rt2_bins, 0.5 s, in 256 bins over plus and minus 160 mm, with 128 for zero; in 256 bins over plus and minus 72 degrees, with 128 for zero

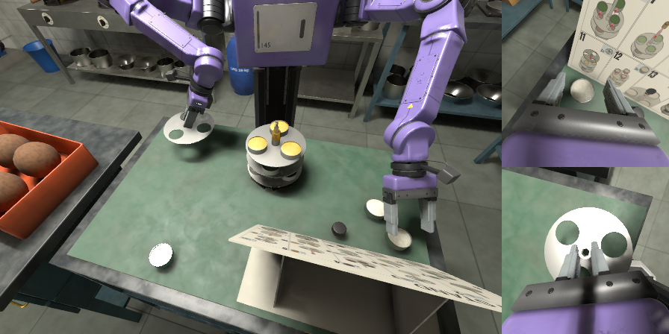R 372 -327 113, 11 -49 -86, -98 -21 0, 24. L 745 255 91, 71 6 -70, 8 -100 0, 72. Camera 979 -84 613, -63 -4 -78, -1 100 -5

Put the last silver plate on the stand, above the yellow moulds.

0 157 197 184 127 128 144 255 128 128 128 128 128 128 59
